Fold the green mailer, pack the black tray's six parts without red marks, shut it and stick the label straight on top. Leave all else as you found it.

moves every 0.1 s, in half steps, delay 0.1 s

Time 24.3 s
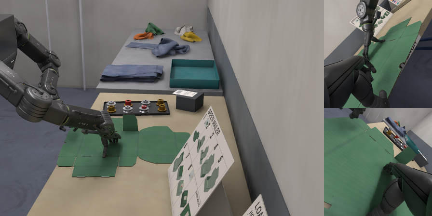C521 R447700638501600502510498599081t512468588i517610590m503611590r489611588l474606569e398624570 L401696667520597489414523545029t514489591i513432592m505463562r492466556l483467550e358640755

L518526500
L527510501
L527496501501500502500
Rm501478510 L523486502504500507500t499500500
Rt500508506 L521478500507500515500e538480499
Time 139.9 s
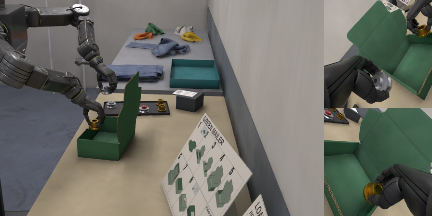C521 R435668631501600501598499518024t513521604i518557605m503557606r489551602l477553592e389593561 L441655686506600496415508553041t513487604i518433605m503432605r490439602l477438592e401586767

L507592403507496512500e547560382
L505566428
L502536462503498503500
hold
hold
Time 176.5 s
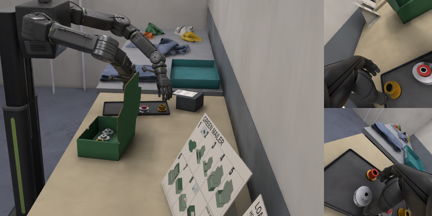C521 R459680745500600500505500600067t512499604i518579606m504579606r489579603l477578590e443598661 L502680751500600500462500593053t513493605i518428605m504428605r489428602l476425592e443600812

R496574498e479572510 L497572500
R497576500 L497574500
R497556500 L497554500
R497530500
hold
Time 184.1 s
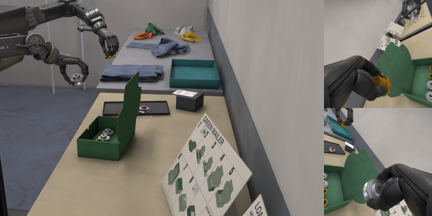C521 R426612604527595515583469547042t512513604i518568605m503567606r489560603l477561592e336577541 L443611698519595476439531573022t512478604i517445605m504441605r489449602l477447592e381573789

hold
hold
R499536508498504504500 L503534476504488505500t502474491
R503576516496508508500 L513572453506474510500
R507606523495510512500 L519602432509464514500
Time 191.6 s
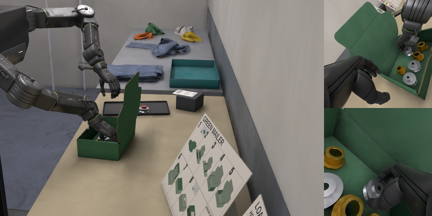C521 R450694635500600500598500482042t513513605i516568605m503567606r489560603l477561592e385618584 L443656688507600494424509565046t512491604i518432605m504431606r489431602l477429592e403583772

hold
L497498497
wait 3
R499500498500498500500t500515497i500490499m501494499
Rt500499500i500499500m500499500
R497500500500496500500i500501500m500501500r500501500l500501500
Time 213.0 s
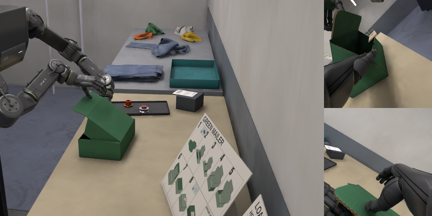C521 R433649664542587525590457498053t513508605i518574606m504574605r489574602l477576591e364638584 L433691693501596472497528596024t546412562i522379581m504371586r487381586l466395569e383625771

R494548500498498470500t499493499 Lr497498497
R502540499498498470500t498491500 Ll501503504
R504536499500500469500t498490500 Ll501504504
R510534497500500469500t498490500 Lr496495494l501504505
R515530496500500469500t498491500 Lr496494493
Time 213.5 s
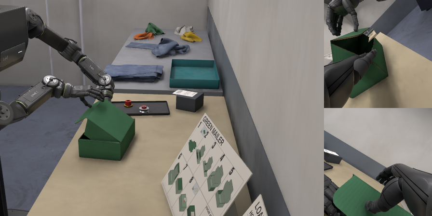C521 R432657664559577525580440499057t514504604i518574606m504574605r489574602l477576591e356643584 L433691693502596472497528596024t546412562i522379581m504371586r487383587l466396570e383625771

R516528494500500469500e482512507 Lr496493492
R522526495500500469500t498498500 Lr497493492l500503503
R533524493498500470500t498502500 Lr498494493l500504504
R545518491499500474500t498504500 Lr499495493l500503503
R551510489t498504500 Ll500504505
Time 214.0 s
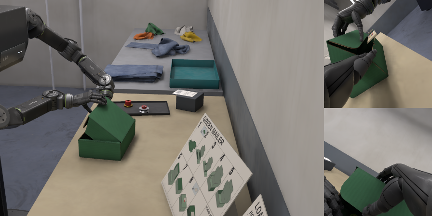C521 R437661663573564525566425499063t513499604i518574606m504574605r489574602l477576591e354645586 L433691693502596472497528596024t546412562i522379581m504371586r483377580l466396570e383625771

R546502490t498504500 Lr500498497l500504505
R533500493499500496500t497505500
R519498495t497505500 Lr501501502l501503504
Lr502503505l501504504
Rt498504500l500502500 Lr502504505
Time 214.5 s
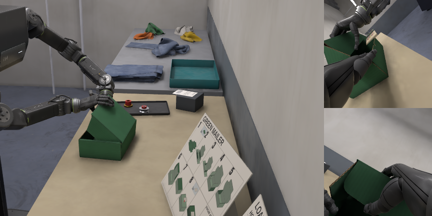C521 R444662661576560525562422499059t513503604i518574606m504574605r489574602l477576591e356645587 L434691693502596472497528596024t546412562i522379581m504371586r484375577l466396571e383625771

Lr501503504
R502498499500500500500i500499500m500498500r500499500l500497501 L498502501
R500496500501500510500t499502500i500496500m500496500r500496500 L501492510l501504504
R498494501502500524500l500497501 L502478521
R497492505501502536500t500508501i500499500m499500500r500495500 L506470550
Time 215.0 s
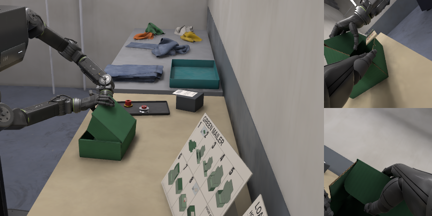C521 R445662661574562525564423499056t513503604i518572606m504571605r490572602l477575592e357644587 L434690694502596472497528596024t546412562i522379581m504371586r485378582l467397572e383624772

R495490507501500541500t500510500i500499500m500500499e532478491 L505468577l501503502
R494490508500500544500t500511500i500498500m500499500r500497500e540474492 L504472598l500498498
R494490508502500546500r500498500e545472494 L502474605501500502500l499497497
R488496507500500547500t500508500i500497500m500498500r500497500 L516470578506492508500
R482504507500498547500t500508500i500495500m500496500r500498500 L535464541514484517500l499498498
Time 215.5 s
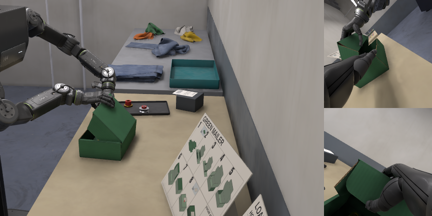C521 R444661662554581525584445497049t513510605i517571606m504571605r489569602l477574592e364640586 L435685711501596472496528596024t546412562i522379581m504371586r485378582l467398573e379617780

R477518507501498526500r500499500 L549460506522476523500
R473532505500498500500 L556458489525472526500
R470544505500500479500t499504499i500498499 L558456485525472526500
R467552504500500472500t499502500i500499500 L558456485525472526500
R468544506498500486500t499501500m500498500 L560458484525472526500
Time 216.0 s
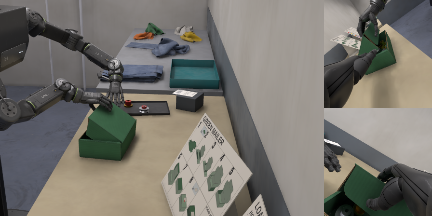C521 R439666663547585525588452498045t513511605i517569605m503570606r489569602l477574592e360642586 L445677713488598485477512597024t546412562i522379581m504371586r485378582l466397571e388612776

R471532506501498507500i501500500r501499500e488504502 L561458480525472526500
R475518505501498526500t499502500r501499500 L570466465525472526500
R477512504501500536500 L580476449522474523500
R479510502500500537500t500503499i500499500 L583492425517480517500
R480510501501500536500t501504499r500500499 L582510408
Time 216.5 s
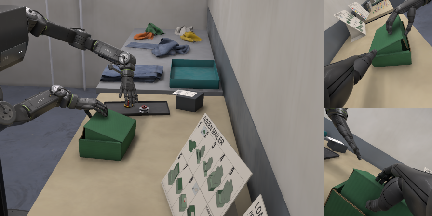C521 R434672665540588525591459498047t512511605i518569605m503572606r490570603l477574592e360642586 L459671707471596498459490591024t546412562i522379581m504371586r485378582l466397571e402611762

R481510503501498533500t501497500i499501500m500498499l500498500 L571528395
R481512503501498533500t500496500 L560544392
R502494499499500490500i500501500m500497499l500498500 L475488529499502498500
R507490496
L451470572
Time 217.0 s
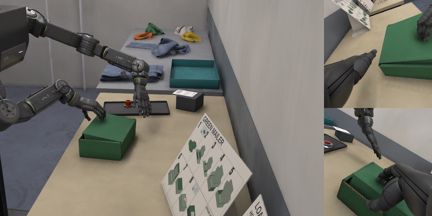C521 R432673664527593525596472498048t513509604i518570605m503570605r490571602l477572592e361642587 L469674695468595500456485589024t546412562i522379581m504371586r485378582l466397571e407612753

hold
Rm500501500 L493498504500500500500
R500508494501500504500 L503510482
R495518497501500517500 L510526455
R487526500502500527500 L514542436
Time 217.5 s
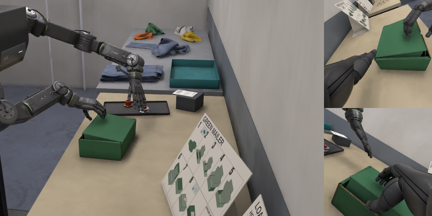C521 R433673664531592525595468498049t512509604i518570605m503570605r490571602l477572592e361642587 L465672700468595499457486589024t546412562i522379581m504371586r485378582l466397571e407612755

R484532503501500533500 L518552422
R486532502501500523500e511494504 L520556415
R489524499500500500500m500498501r500499501e494504500 L523556413502498499500
R493516498499500477500m500497501e477512498 L518546428
R493512498499500464500e463520500 L508528454
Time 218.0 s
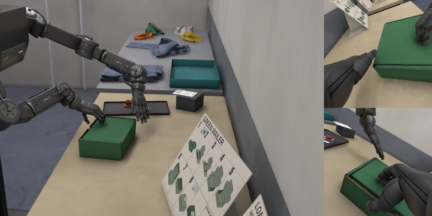C521 R430679665520595525598480498049t512509604i518570605m504571605r490571602l477572592e361642587 L470683684468595499456486589024t546412562i522379581m504371586r485378582l466397571e412616735

R499508498499500462500r499499500e463520502 L496512480502500499500
R507506499500500466500e473514505 L486504496
R514504498499500474500 L479502502
R514502498m500501499 L473500505
R514500498 L470498505
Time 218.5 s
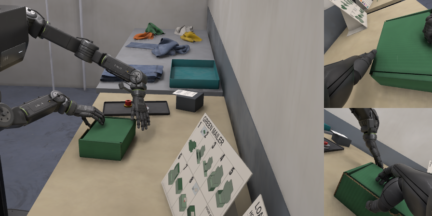C521 R432680664541588525591459498048t512509604i518570605m503569606r489570602l477572592e356645588 L468686681468595500456485589024t546412562i522379581m504371586r485378582l466397571e411617735

R513498497m500501500 L470498505
R513498497t500503500 L470500505
L471500506
Rt499507501 L474500503
Rt499508501 L481500503i503503504
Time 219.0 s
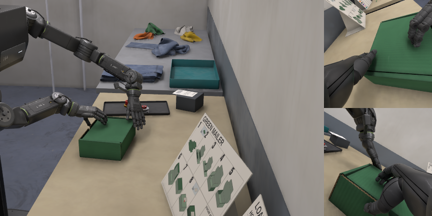C521 R434680664542587525590457498054t514503604i518570605m503570605r489570602l477572592e357645588 L463685681468595500456486588026t546412562i519377578m504371586r485378582l466397571e409618742

Rt499510501
Rt498511500
Rt498512500 Li507506507
Rt498513500
R499498498t498514500 L497500500i508507508
R487486500t498515499 L514496498i506506507
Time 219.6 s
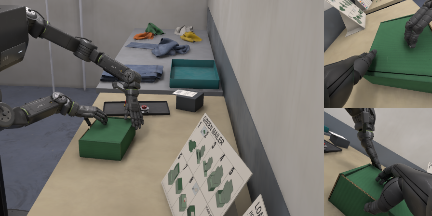C521 R434680664541588525591458498053t513504605i518570605m503570605r489570602l477572592e357645588 L462685681468595499455486588026t546412562i519377578m504371586r485378582l466397571e408618742

R474466503 L531484497i507506507
R467434504t499514499 L534458506i506506507
R467412504e509488482 L527428517
R476428502t500501500 L516406528i498498498
R484456503t501493501 L510400533i496496496
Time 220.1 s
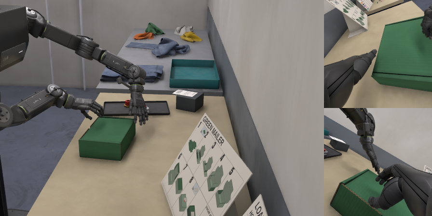C521 R429668665542587525590457498039t512519604i518570605m503570605r489570602l477572592e356644586 L468676683468595500456486589023t546412562i526383585m504371586r485378582l466397571e411614742

Rt501491501 L503426526
Rt501493500 L500458516
hold
hold
Rt500499500
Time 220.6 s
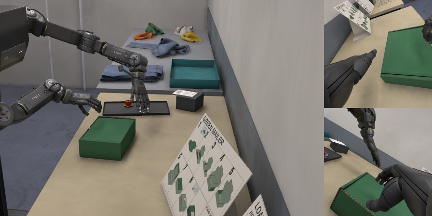C521 R429666665542587525590457498048t513509604i518570605m503570605r489570602l477572592e357643585 L469667687468595500456486589024t546412562i523379582m504371586r485378582l466397571e411610746

hold
Lt503502501i499501501
Lt516516510i498508508m500505505r500502502
Lt518540526i497519517m500518514r501508508l502502503
Lt500564537i496526519m500525516r503516513l505507508
Lt463576533i497519512m500531513r503522515l508513513
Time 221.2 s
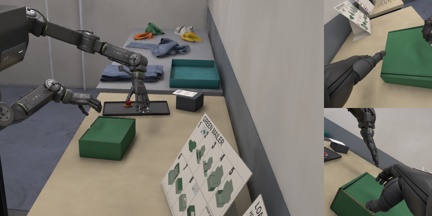C521 R428666665542587525590457498048t513509604i518570605m503570605r489570602l477572592e357643585 L469667687468595500456485589043t564448586i520396597m504388598r486386590l468399575e411610746

Lt454560518i498514507m500522507r503517510l508513511
Lt465535504m500513503r502514506l505508506
Lt483517498i500502501r501510504
Lt492507498l501501501
Rt504502501i500503500 Lt494504499r500503501
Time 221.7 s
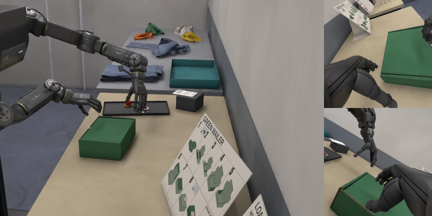C521 R428666665542587525590457498048t513509604i518570605m503570605r489570602l477572592e357643585 L469667687468595500456485589081t516509604i518411604m504410605r490409602l476413586e411610746

Rt524514499i501513499m500509501r500504500l500501500
Rt542534489i502530492m500529499r500514499l498506498
Rt541552474i503539484m500545490r498531495l495515494
Rt518559463i504535479m500545481r497543484l491525485
Rt492549467m500529482r497535482l492524482
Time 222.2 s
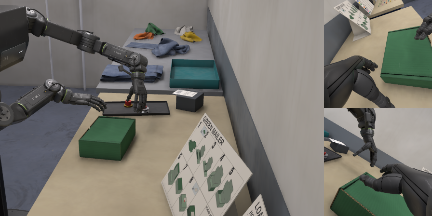C521 R428666665542587525590457498041t563559582i521611591m503614598r487602597l472587586e357643585 L469667687468595500456485589081t512511603i518411604m504410605r490410602l476412586e411610746

Rt486528481m500512490
Rt492510493i500504496m500505495r499507493
Rt494503499l499503497
B501503498
B505513494
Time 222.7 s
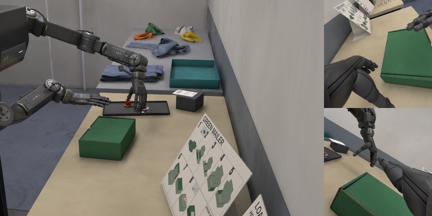C521 R429666665542587525590457498025t548587563i522621581m503628586r485621583l466604571e357643586 L469667687468595500456485589081t512511603i518411604m504410605r490410602l476412586e412610747

Rr500500499 B510526488
B514538482
B518547477
Rr500499500 B521554474
Rr500499500 B522556473
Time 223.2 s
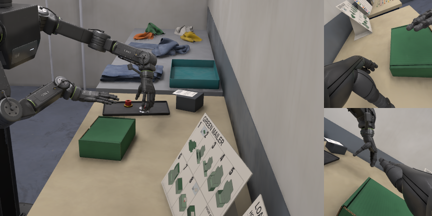C521 R440666677544587522590457491025t546587563i522621581m503628586r486619586l466604571e363643603 L482667696468595502463486592081t512511603i518411604m504410605r490410602l476412586e429610759

Rr500503496 B521554473
B519549476
B516540480
B511529486
B506516492
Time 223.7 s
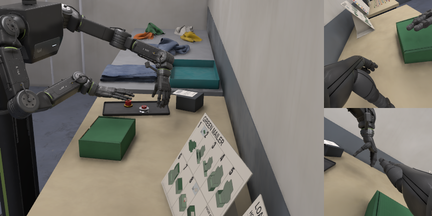C521 R454667689545587518589457484025t546587563i522621581m503628586r486619585l466604571e370643620 L497667704468595504470486594081t512511603i518411604m504410605r490410602l476412586e449610771

hold
hold
Rr500499500
Rr499502497
hold
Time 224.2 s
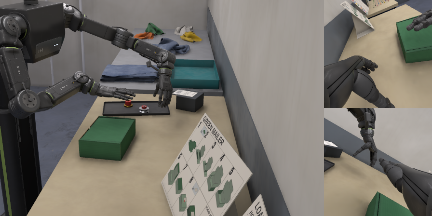C521 R454666688546587518589457483025t546587563i522621581m503628586r486618587l466604571e371643622 L497667704469595505471485595081t512511603i518411604m504410605r490410602l476412586e451610772

hold
hold
Rr500503496
hold
hold
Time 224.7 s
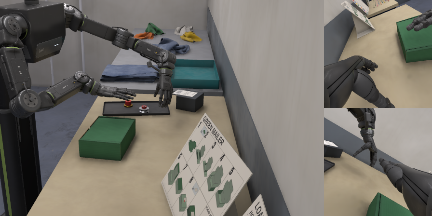C521 R454666689545587518589457483025t546587563i522621581m503628586r485619585l466604571e371643622 L498667704468595505471485595081t512511603i518411604m504410605r490410602l476412586e451610772

hold
R500462500494486502500 L500496531493490488500t500490501i500505501m500506500r500506500l500504502
R496428495490474506500 L502494564485482479500t500484501i500511501m500511500r500511500l500508504
R481410474487464506500 L502490590478474471500t500485501i500513501m500511500r500512500l500508504
R461416447485464507500e502418399 L502490598476472468500t500488500i500512500m500511500r500512500
R440436420488468505500r500499500e466410385 L502490598474472467500t500487500i500511500m500512500r500512500l501507503
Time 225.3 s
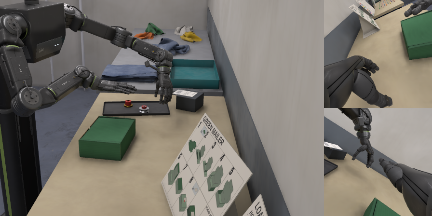C521 R453656687541589519591459498025t546587563i522621581m503628586r485619585l466604571e374635612 L499666713480598495460497592061t512495604i518423606m504421605r490422602l476420590e444610789

R429456400491474505500r500502497 L500490597474472467500t500487500i500511500m499512500r500512500l501511502
R423476390494478505500 L502490598476472465500t500495500i500511500m499512500r500512500l500515501
R420486387494482505500 L502490598476472465500t500497500i500505500m500505500r500505500l500511500
R419492385495486504500 L504492598474472467500t500498500i500505500m500505500r500504500l500503500
R416496385495488504500 L503494597474472467500t500496499i500502499m500501499l500502500
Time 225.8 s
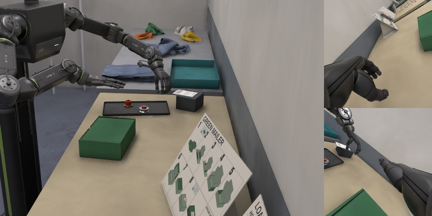C521 R439649666535592519591462516025t546587563i522621581m503628586r486619586l466604571e356616591 L500665733506597476446524581034t512484605i518437606m503437606r490437602l477436592e430608810

R418498384495488504500 L505494595474472467500t501500500i500502500m500503500
R418498384495488504500 L505496595476470465500t500498500i500502500
R419500385495488504500 L507496596476470465500t501492499i500505500m500503500
R417500386497490503500 L507498599476468465500t500499500i500499500m500501500
R418500384497490503500 L507498604476468465500t500502500i500498500
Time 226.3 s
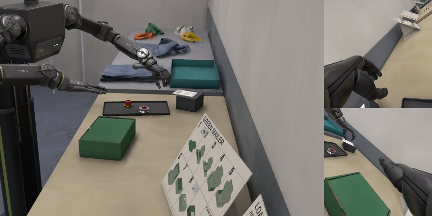C521 R423649643531593519590464525025t546587563i522621581m503628586r486619585l466604571e331591583 L502663750534586463441550563024t513478604i518443605m503441605r490439602l477437592e413614818

R416500385495488504500 L506500610476468465500m500499500
R415502383495488504500 L506500613476468465500
R416506385495486504500 L503502610476468465500
R416512385493486504500 L505506605476466465500
R419524388491482505500 L509518597477468467500e466592401
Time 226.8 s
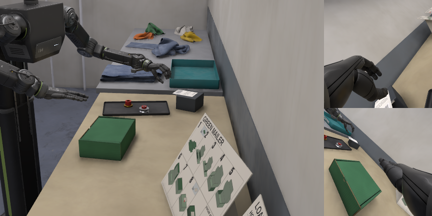C521 R407649620529594519588466534025t546587563i522621581m503628586r486619585l466604571e317570587 L505661771561568459445573540029t513481604i518440605m503440605r490439602l477437592e394636808

R425544398490476506500 L521552571481474474500
R435568411488470507500 L532582538485482482500
R457596440486464509500 L530576511
R476610468485464510500
R488588489489472509500
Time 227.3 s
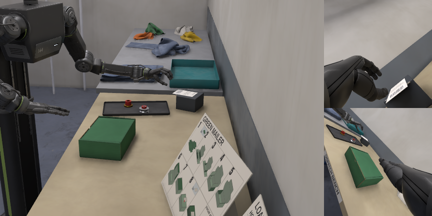C521 R395661602522596516581473552025t546587563i522621581m503628586r486619585l466604571e320573586 L510671782576553462452585524029t513482604i518440605m503440605r490439602l477437592e399646792

Rr500499500 L497506500500498500500
R493518501r500502497
hold
hold
hold
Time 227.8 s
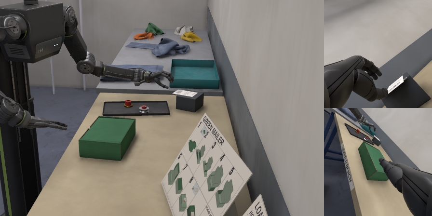C521 R394670601518597515576477561025t546587563i522621581m503628586r486619586l466604571e322577585 L511673782576553463452585523029t513482604i518440605m503440605r490439602l477437592e399647791

L500500500
hold
R500498503
R500498503
hold
hold
